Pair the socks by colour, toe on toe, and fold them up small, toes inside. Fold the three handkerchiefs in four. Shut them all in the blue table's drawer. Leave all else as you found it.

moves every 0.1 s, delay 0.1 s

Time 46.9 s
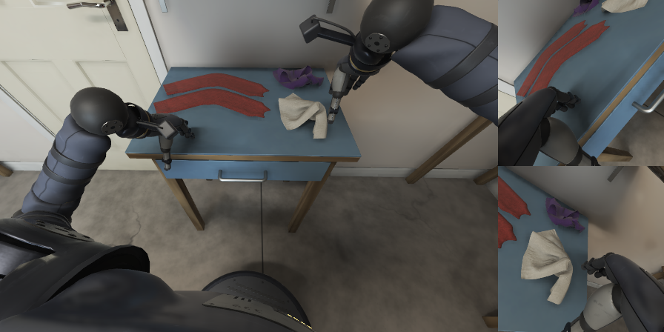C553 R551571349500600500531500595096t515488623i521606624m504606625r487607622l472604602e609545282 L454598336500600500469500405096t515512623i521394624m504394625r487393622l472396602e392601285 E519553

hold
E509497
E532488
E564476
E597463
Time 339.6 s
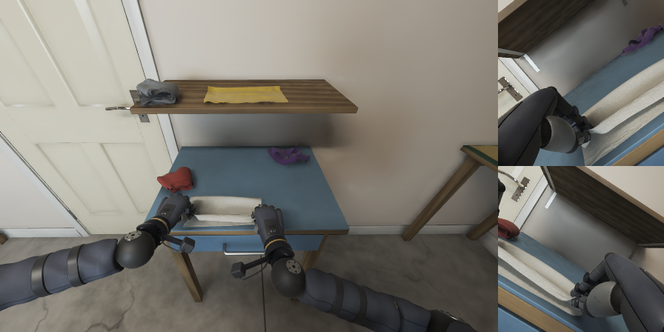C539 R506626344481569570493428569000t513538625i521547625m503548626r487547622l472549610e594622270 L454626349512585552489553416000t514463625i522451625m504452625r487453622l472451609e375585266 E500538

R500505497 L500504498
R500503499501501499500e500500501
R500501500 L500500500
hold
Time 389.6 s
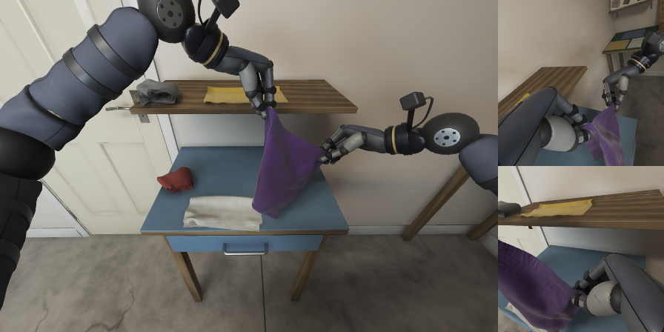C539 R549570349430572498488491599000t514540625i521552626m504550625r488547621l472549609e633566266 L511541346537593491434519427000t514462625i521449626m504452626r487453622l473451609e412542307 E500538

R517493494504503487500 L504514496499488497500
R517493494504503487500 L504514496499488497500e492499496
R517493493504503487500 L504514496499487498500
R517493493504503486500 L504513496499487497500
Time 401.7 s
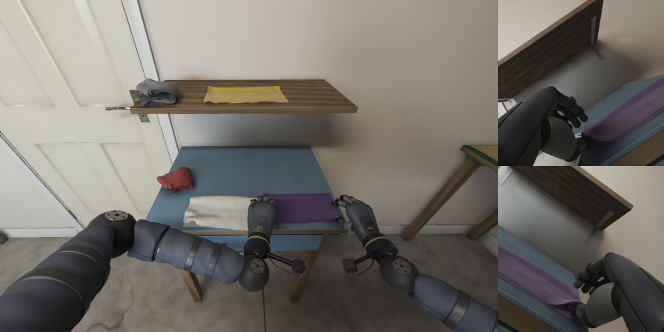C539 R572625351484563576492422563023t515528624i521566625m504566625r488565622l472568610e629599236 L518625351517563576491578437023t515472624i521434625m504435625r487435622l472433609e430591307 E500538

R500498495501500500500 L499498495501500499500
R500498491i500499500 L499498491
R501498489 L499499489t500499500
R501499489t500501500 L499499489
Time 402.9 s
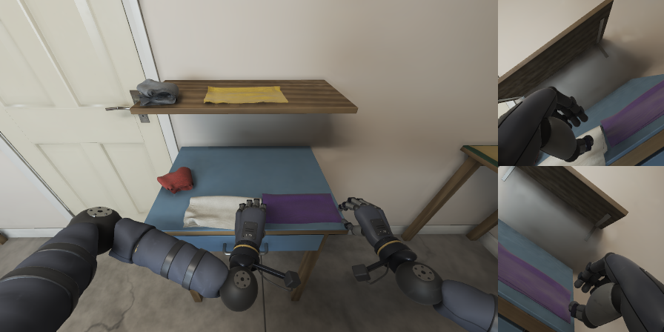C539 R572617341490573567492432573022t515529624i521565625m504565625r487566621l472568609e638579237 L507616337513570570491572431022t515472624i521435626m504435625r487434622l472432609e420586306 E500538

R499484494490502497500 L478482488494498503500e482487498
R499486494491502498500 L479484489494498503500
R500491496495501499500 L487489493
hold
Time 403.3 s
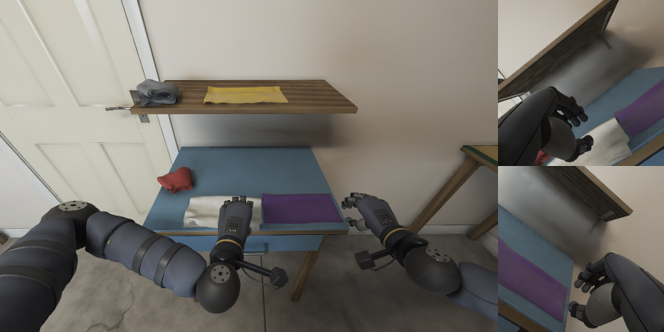C539 R572612338495582557492442581022t515529624i521565625m504565625r487566621l472568609e639572240 L498609333508576564490565424022t515472624i521435626m504434625r487434622l472432609e413581305 E500538

hold
R500500500500500500500
hold
E500502
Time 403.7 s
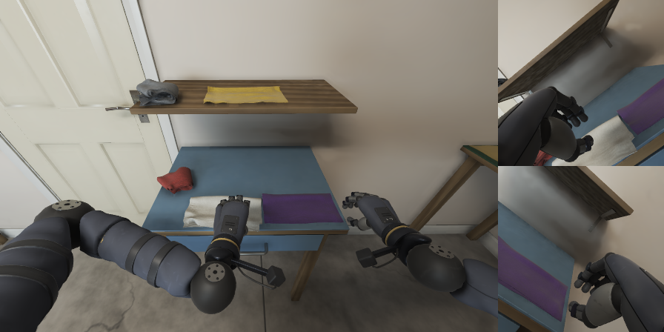C539 R572612337495582557492443582022t515529624i521565625m504565625r487566621l472568609e639572240 L497609332508576564490564424022t515472624i521435626m504434625r487434622l472432609e413581305 E500538

E500518
E500546
E500574
E500586
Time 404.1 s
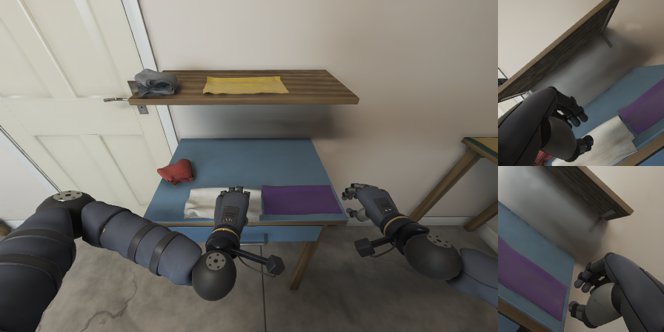C547 R572608339495582557492443582022t515529624i521565625m504565625r487566621l472568609e639569241 L497606334508576564490564424022t515472624i521435626m504434625r487434622l472432609e413578307 E500547

E500575
hold
hold
hold
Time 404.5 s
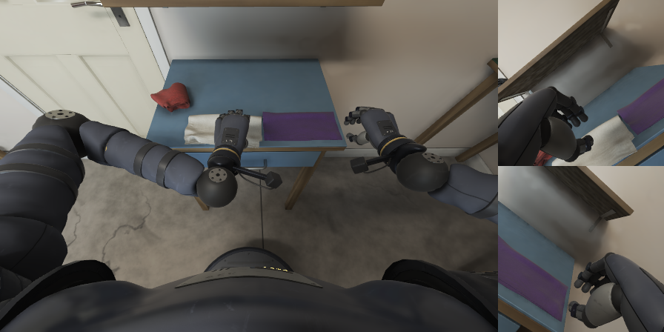C562 R572604342495582557492443582022t515529624i521565625m504565625r487566621l472568609e639564244 L497601337508576564490564424022t515472624i521435626m504434625r487434622l472432609e414574310 E500561

R500500500
hold
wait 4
Re500499500 L500501500e499497500
R500501500e499499500 Le499496499
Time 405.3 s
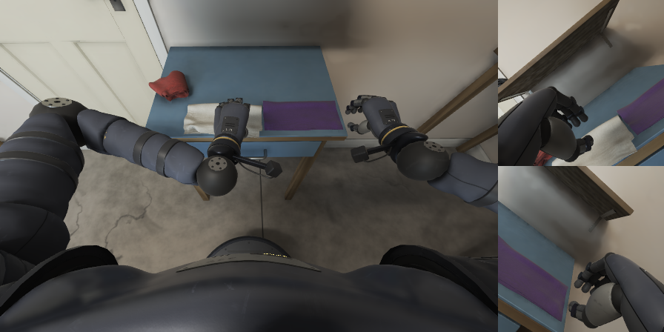C562 R573604342495582557492443582022t515529624i521565625m504565625r487566621l472568609e639564244 L497601337508576564490564424022t515472624i521435626m504434625r487434622l472432609e414573310 E500562

Re499498500 Le499495498
Re498498499 Le499495498
Re498497499 Le500493498
Re498497499 Le500492498
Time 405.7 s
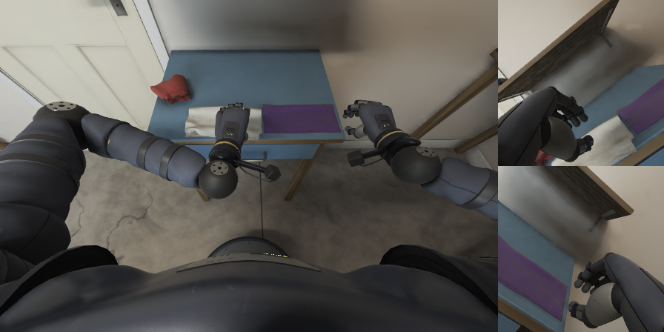C562 R573609342495582557492443582022t515529624i521565625m504565625r487566621l472568609e638568244 L498606337508576564490564424022t515472624i521435626m504434625r487434622l472432609e414576310 E500562

Re497497498 Le500492497
Re496496498 Le500491496
Re496495497 Le500489496
Re495495497 L500501500e500489496
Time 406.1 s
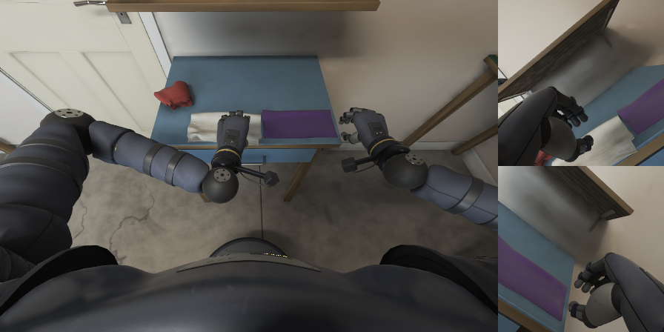C562 R573618342495582557492443582022t515529624i521565625m504565625r487566621l472568609e637575243 L498615337508576564490565424022t515472624i521435626m504434625r487434622l472432609e414581308 E500562

Re495495497 Le501489496
Re495495497 Le501488496
Re494495496 Le501488496
Re494494496 Le501488496
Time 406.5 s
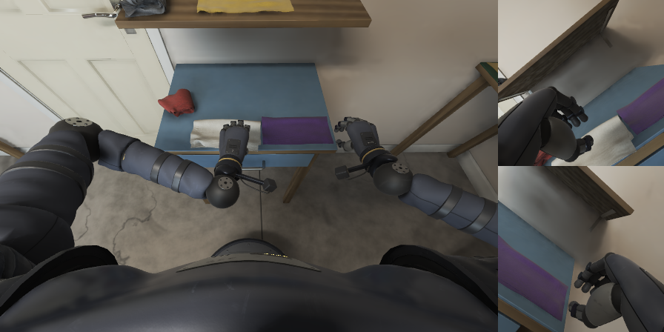C562 R573626342495582557492443582022t515529624i521565625m504565625r487566621l472568609e634581241 L498623337508576564490565424022t515472624i521435626m504434625r487434622l472432609e415584307 E500562

Re494494496 Le502488496
Re493494496 Le502488496
Re493494496 Le502488496
Re493494496 Le502487496
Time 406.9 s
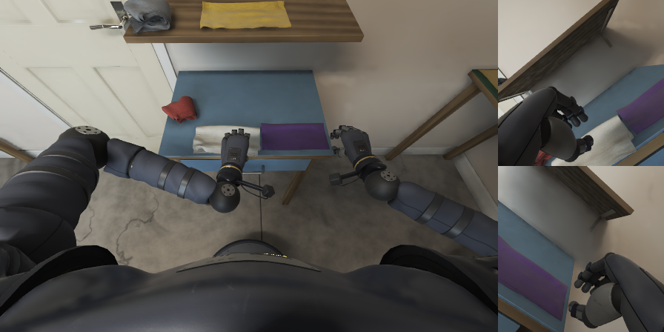C562 R573635342495582557492443582022t515529624i521565625m504565625r487566621l472568609e631587240 L497633337508576564490565424022t515472624i521435626m504434625r487434622l472432609e416588305 E500562

Re493494496 Le502488496
Re493494496 L500499500e502489497
Re494495497 Le502490497
Re495495497 Le502492497
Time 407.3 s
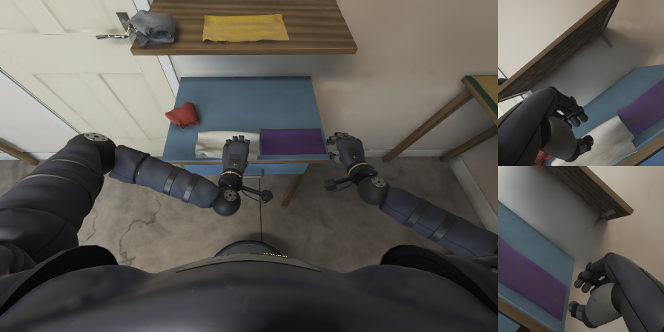C562 R573643342495582557492443582022t515529624i521565625m504565625r487566621l472568609e628593238 L498641337508576564490565424022t515472624i521435626m504434625r487434622l472432609e417591303 E500562

R500499499e495496498 Le501493498
Re496496498 Le501494498
R500499500
Re498498500 Le500496499
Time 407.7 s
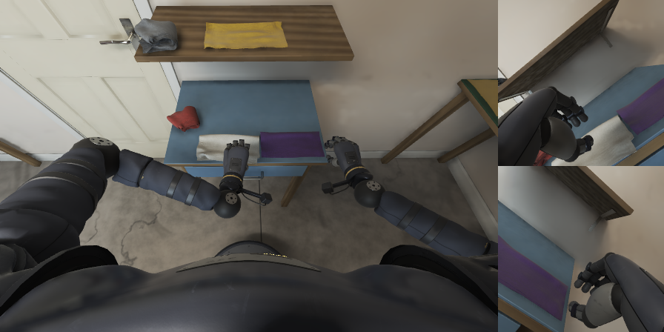C562 R573647342495582557492443582022t515529624i521565625m504565625r487566621l472568609e627595237 L498645337508576564490564424022t515472624i521435626m504434625r487434622l472432609e418593302 E500562

L500499500
hold
hold
hold
hold
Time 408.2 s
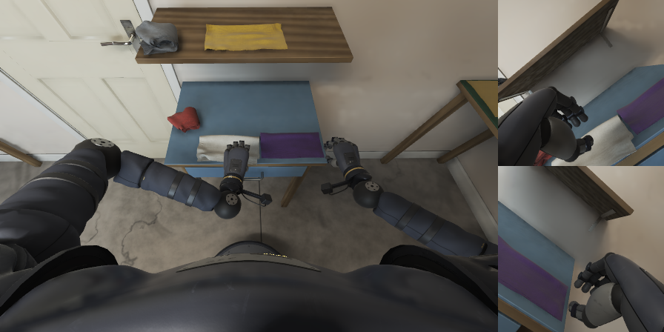C562 R573648342495582557492443582022t515529624i521565625m504565625r487566621l472568609e626596237 L498646337508576564490564424022t515472624i521435626m504434625r487434622l472432609e418594302 E500562

L501508494500499500500t500502500i500498500m500498500r500498500l500498500
L503518489501498500500
L504523486501497500500
L504522486501497500500e514517492
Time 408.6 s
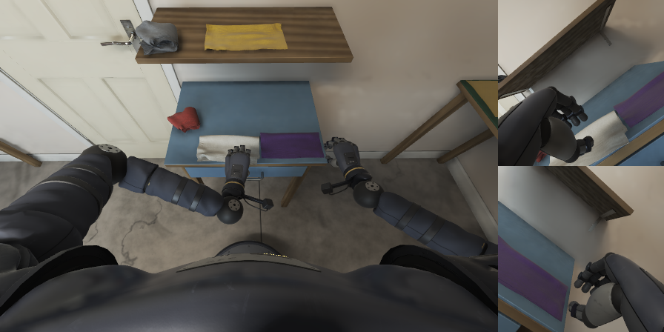C562 R573648342495582557492443582022t515529624i521565625m504565625r487566621l472568609e626596237 L499653333506576565493565425026t515473624i521433626m504433625r487432622l472431609e421599299 E500562

L504522486501497500500
L504522487501497499500e510520485
L504522487501498499500e507522480
L503522488501498500500e508520481
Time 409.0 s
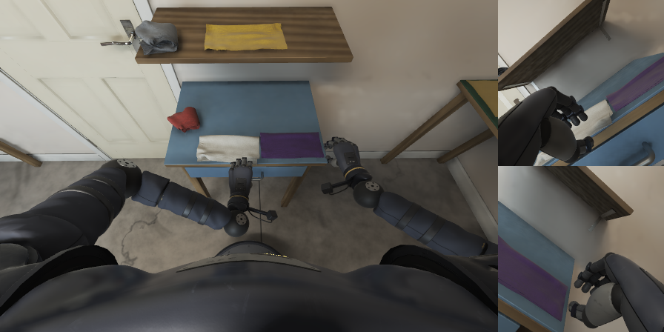C562 R573648342495582557492443582022t515529624i521565625m504565625r487566621l472568609e626596237 L500662328504575566496566425026t515473624i521433626m504433625r487432622l472430609e426608293 E500562

L503525494500497500500e511515486
L503527500500497500500
L503527503500498500500e511514486
L502527504500498500500e509515483
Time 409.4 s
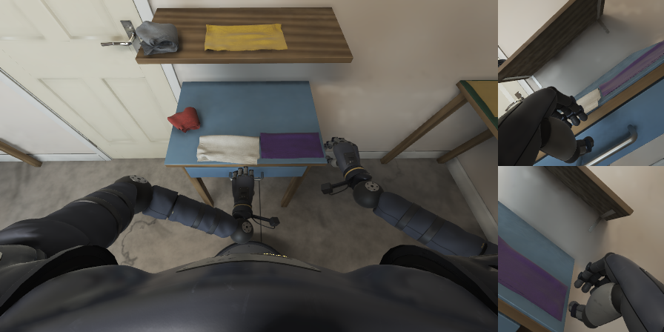C562 R573648342495582557492443582022t515529624i521565625m504565625r487566621l472568609e626596237 L501673327502574567498567426026t515473624i521433626m504433625r487432622l472430609e431614287 E500562

L502528503500498500500
L502526502500498500500
L501515502
L500505501
